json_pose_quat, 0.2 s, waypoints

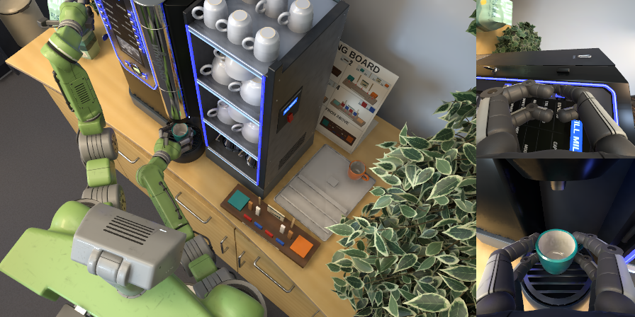R 588 316 105, 92 16 -36, 17 -99 0, 47, tips 18 -29 146, 18 34 147, -18 33 147, -18 -32 146. L 607 569 603, 84 49 -25, 26 5 96, 0, tips 0 0 147, 18 -11 108, -18 -11 108, -18 11 108. Base. Camera -19 -275 1493, 39 23 -89, 47 -88 -2
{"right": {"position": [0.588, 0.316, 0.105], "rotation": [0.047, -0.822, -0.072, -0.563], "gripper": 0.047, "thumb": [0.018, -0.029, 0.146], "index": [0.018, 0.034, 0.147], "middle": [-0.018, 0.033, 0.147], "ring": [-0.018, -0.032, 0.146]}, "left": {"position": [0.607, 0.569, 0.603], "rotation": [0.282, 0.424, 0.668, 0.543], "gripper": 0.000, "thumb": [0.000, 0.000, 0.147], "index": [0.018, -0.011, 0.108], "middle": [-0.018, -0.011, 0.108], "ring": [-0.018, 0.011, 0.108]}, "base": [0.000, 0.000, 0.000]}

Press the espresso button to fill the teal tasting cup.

{"right": {"position": [0.588, 0.316, 0.103], "rotation": [0.048, -0.822, -0.071, -0.563], "gripper": 0.032, "thumb": [0.018, -0.014, 0.142], "index": [0.018, 0.009, 0.140], "middle": [-0.018, 0.006, 0.139], "ring": [-0.018, -0.005, 0.138]}, "left": {"position": [0.628, 0.565, 0.603], "rotation": [0.283, 0.421, 0.666, 0.547], "index": [0.018, -0.012, 0.109], "middle": [-0.018, -0.012, 0.108], "ring": [-0.018, 0.012, 0.108]}}
